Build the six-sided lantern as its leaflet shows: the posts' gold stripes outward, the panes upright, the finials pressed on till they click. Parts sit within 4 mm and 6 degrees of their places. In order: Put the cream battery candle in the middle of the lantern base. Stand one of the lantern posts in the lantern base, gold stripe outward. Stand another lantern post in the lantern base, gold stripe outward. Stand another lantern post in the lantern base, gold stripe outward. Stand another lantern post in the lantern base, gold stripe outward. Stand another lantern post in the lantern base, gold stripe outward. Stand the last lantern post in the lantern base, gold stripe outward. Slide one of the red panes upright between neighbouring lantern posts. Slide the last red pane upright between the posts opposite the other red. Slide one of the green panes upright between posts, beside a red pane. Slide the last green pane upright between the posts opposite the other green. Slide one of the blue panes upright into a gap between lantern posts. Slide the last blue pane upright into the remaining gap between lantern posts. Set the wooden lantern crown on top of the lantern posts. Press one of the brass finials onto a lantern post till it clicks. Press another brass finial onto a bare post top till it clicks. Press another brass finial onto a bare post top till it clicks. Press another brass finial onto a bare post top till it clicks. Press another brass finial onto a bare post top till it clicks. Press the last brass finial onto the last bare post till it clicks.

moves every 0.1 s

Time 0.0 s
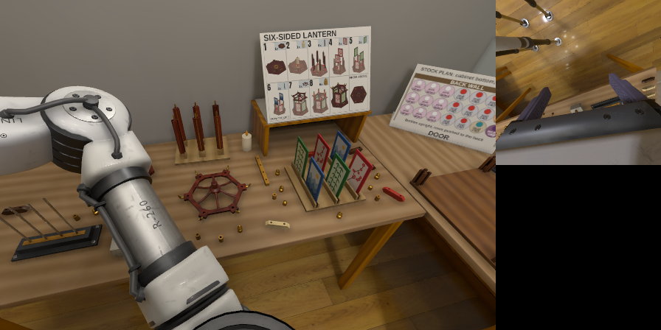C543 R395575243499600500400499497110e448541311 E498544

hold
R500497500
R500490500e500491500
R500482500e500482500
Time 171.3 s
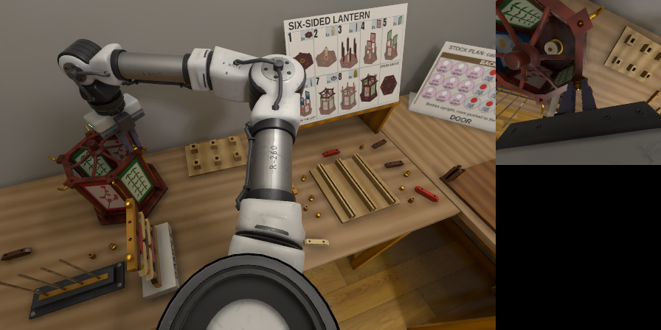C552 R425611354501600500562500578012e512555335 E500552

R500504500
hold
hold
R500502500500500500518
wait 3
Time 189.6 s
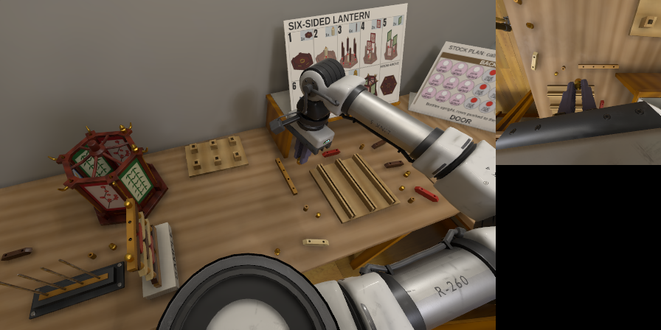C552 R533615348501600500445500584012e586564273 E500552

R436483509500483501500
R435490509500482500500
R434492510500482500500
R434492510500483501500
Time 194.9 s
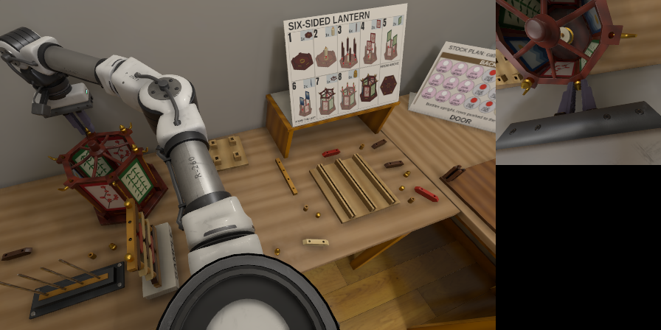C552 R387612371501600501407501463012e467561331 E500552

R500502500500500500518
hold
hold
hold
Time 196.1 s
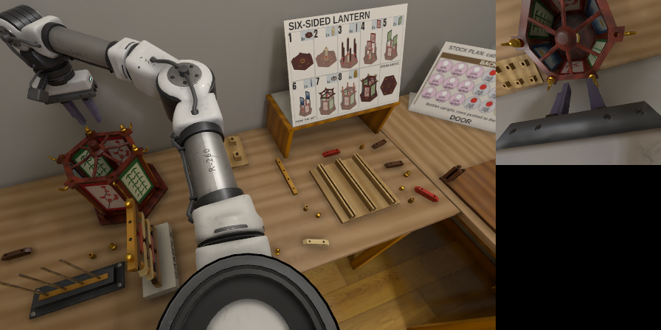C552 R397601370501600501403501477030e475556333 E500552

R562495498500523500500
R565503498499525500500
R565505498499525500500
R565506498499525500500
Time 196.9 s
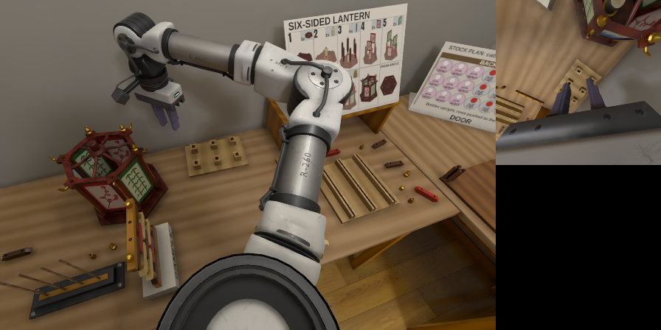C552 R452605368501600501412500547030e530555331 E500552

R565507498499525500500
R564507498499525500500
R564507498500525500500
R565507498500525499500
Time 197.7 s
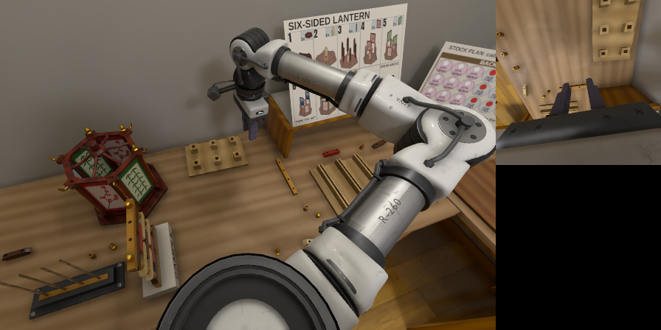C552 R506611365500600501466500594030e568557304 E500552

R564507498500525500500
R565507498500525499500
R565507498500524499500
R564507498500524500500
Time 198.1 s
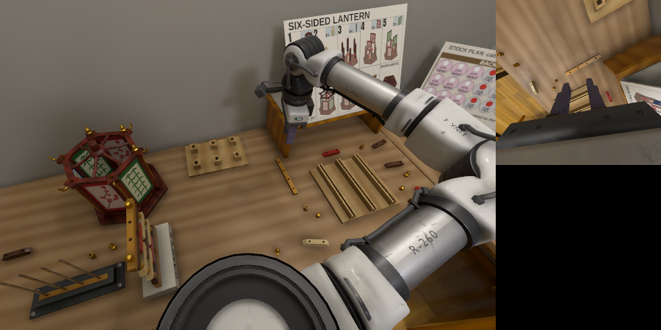C552 R533614364501600500501500600030e579558289 E500552

R564507498500525500500
R564507498500525500500e513507472
R564507498500524500500
R564507498500524499500
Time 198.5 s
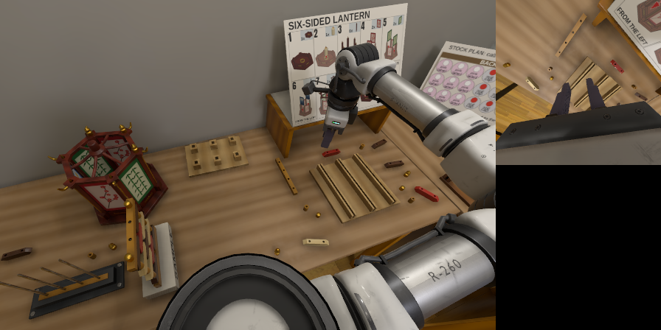C552 R560616363500600500536500593030e584561277 E500552

R565507498500525499500
R564508498500525499500
R564508498500525500500
R564509498500524500500
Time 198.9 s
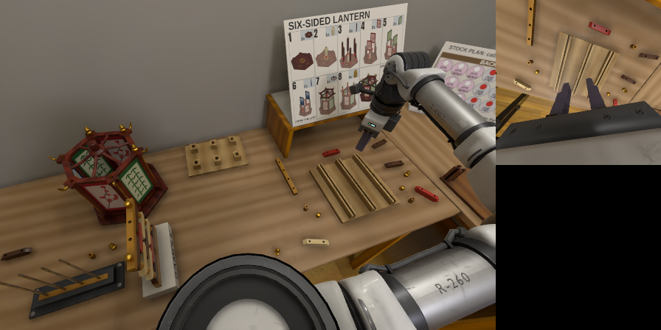C552 R587620362500600500568500574030e586562272 E500552

R563512498500524499500
R560519498500523499500
R555528498501521499500
R545539499501517499500
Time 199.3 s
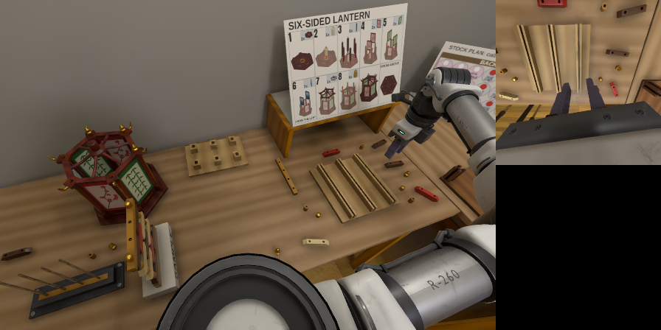C552 R612629360500600500588500548030e586567273 E500552

R534544500500513499500
R520544500500508499500
R510538500500504499500
R503528501
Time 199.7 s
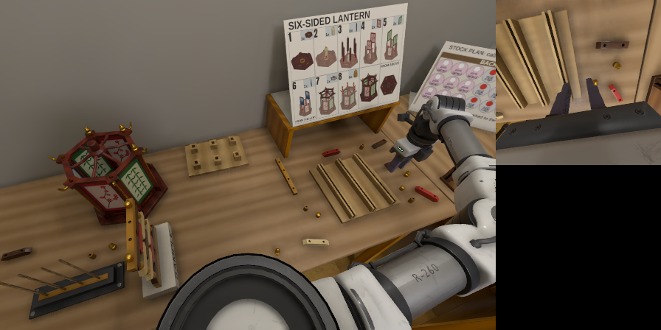C552 R620646360500600500592500538030e585576277 E500552

R501519501
R500510500
hold
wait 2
R500500501
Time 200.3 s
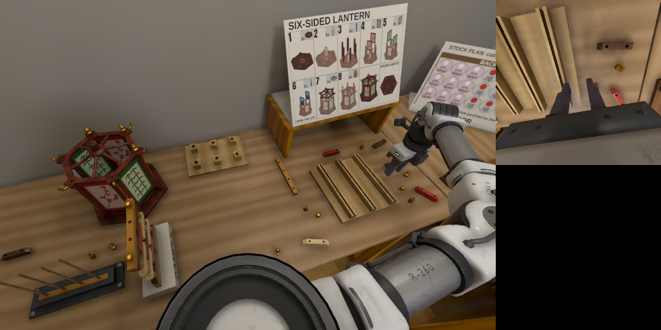C552 R620650360501600500592499539030e585579278 E500552

B500497500
B503491500
B506482500
B509473500
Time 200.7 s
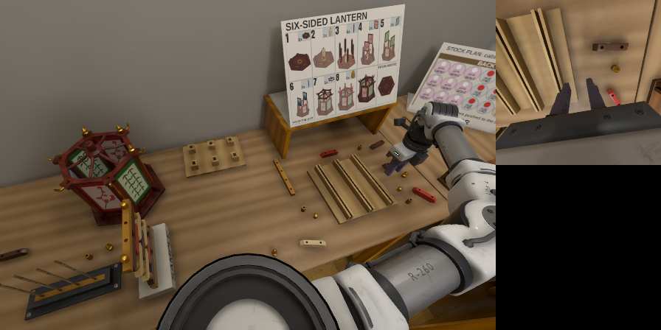C552 R620649360501600500592499539030e585579278 E500552

B511467500
B512465501
B511466501
B509471500
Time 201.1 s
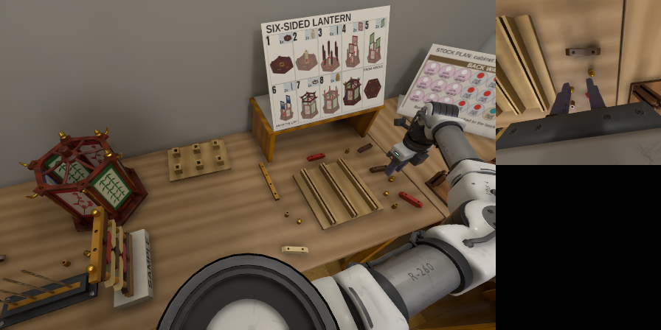C552 R620650360501600500592499539030e584579278 E500552

B507479500
B504488500
hold
hold
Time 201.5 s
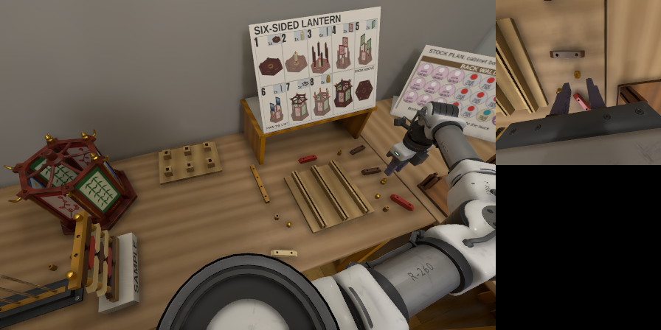C552 R620650360500600500592500539030e584579278 E500552

hold
hold
hold
hold
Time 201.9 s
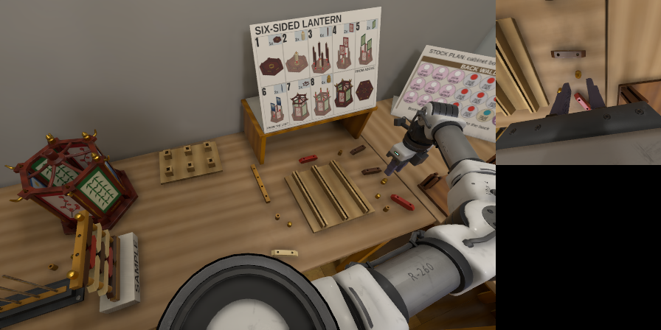C552 R620650360501600500592499539030e584579278 E500552

hold
R500508500
R500517499500501500500
R500524499
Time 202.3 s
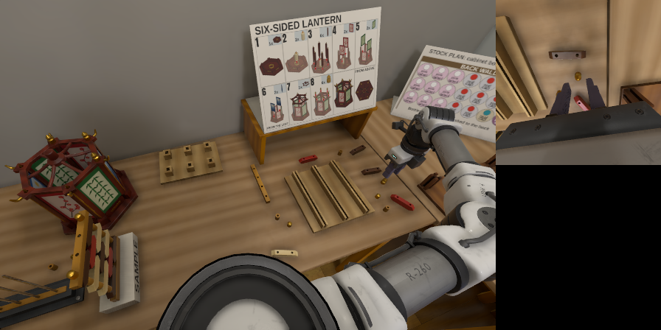C552 R620654360500600500593500538030e584580278 E500552

R500525500
R500521500
R500515500
hold
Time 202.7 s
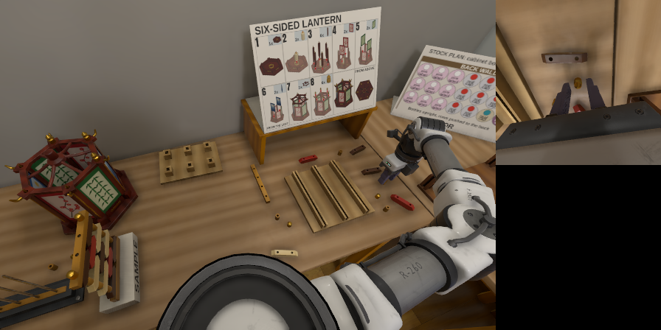C552 R620662360500600500593500538030e583585280 E500552

R500502501
R500500500
hold
R500500500500500500470
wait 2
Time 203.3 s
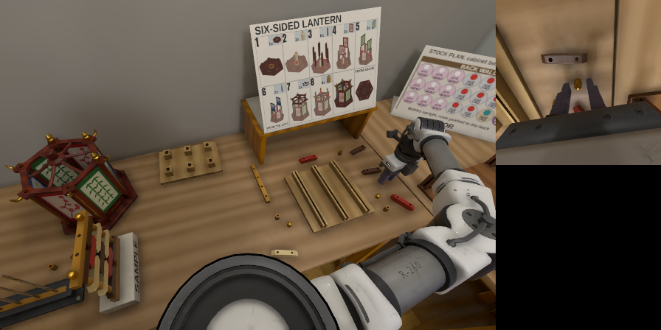C552 R620662360501600500593499538029e583585280 E500552

hold
hold
hold
R500498500
R499490500
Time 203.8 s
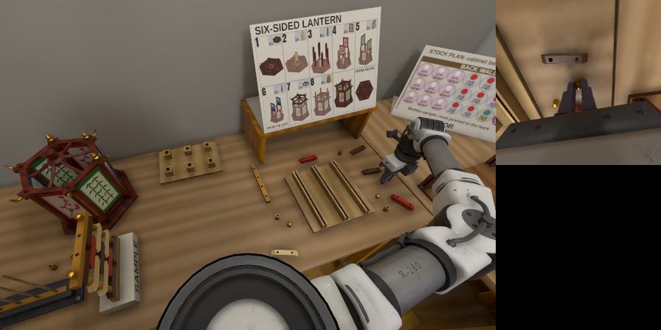C552 R620662360500600500593500538012e583585280 E500552

R495479499
R481471497
R464468494500500501500
R450471492
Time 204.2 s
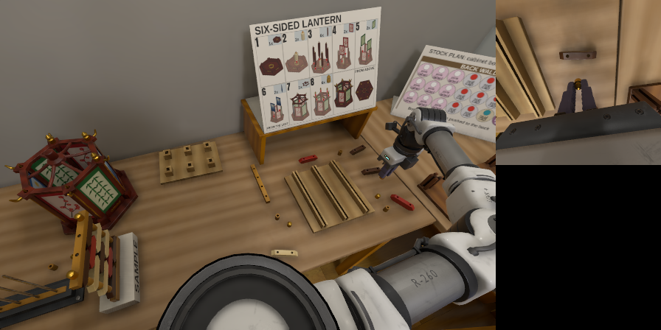C552 R612651359501600501593499538012e586579274 E500552

R442476490
R438481489
R437483489
R436484489
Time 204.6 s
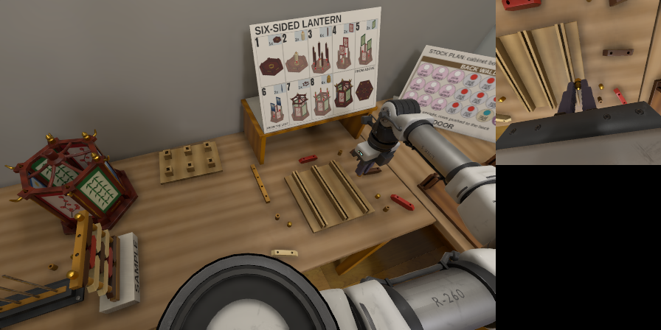C552 R587642355501600501593499538012e588572265 E500552

R436484490e500491498
R436485490e499493503
R436485490e499493505
R435484490
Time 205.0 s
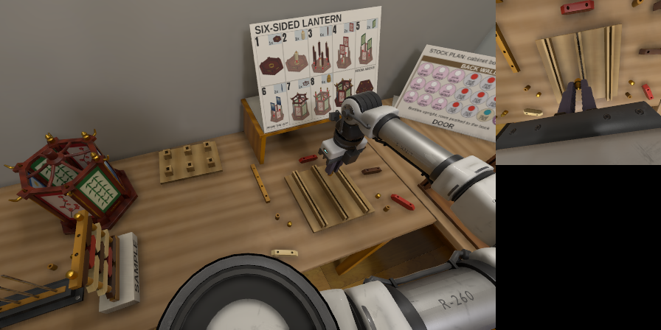C552 R561636351501600501593499538012e588568266 E500552

R435485489
R436485490
R436485490
R436485489499501501500
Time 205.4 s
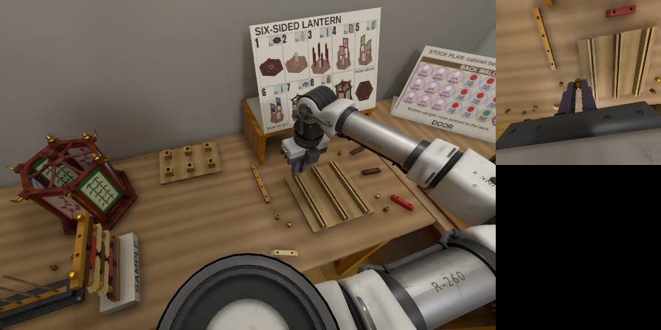C552 R534630347501600501593499538012e586564274 E500552

R436484489
R437484490
R437485490
R437485490e476492541
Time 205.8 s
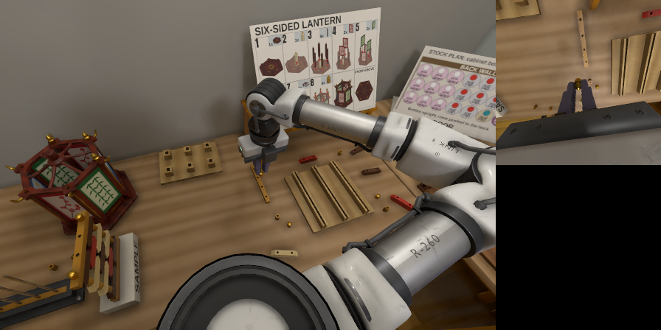C552 R507624343500600500593500537012e579559289 E500552

R437485490e471493543
R437485490
R437485489
R437485489
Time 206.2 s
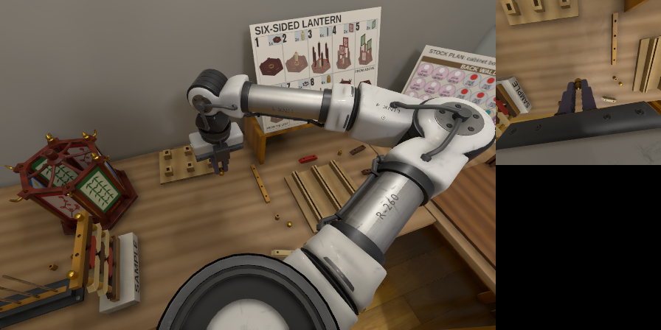C552 R480617339500600500593500537012e564554308 E500552

R437485490
R437485490
R437485490
R437485490
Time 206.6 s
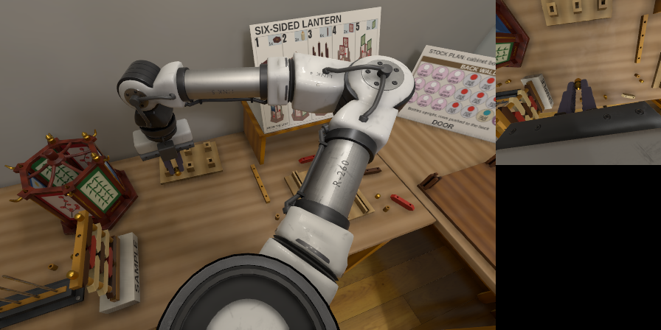C552 R453611335500600500593500537012e543548323 E500552

R437485490500501500500
R437485489
R437485489e438494514
R437485490
